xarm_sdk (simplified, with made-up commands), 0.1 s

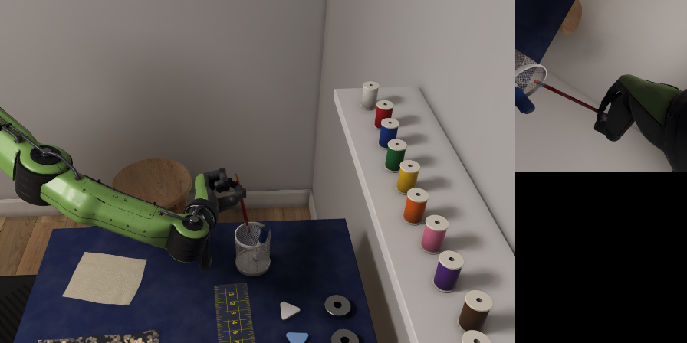R 407 -679 243, 98 -17 -7, 17 98 -7, 0, tips 18 37 106, 19 53 108, 7 45 64, -10 42 57. Camera -244 -1318 980, 59 53 -61, 67 -74 0
arm.set_servo_cartesian([407.5, -679.2, 243.3, -135.3, 84.2, -145.1])
arm.set_gripper_position(0)
arm.move_thumb(17.6, 36.6, 106.1)
arm.move_index(19.3, 53.0, 108.0)
arm.move_middle(6.6, 44.8, 64.4)
arm.move_ring(-10.0, 42.0, 57.4)

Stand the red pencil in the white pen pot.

arm.set_servo_cartesian([404.0, -676.0, 211.0, -132.5, 83.6, -144.2])
arm.move_thumb(18.4, 39.3, 103.9)
arm.move_index(19.9, 49.2, 105.8)
arm.move_ring(-9.9, 41.8, 58.0)
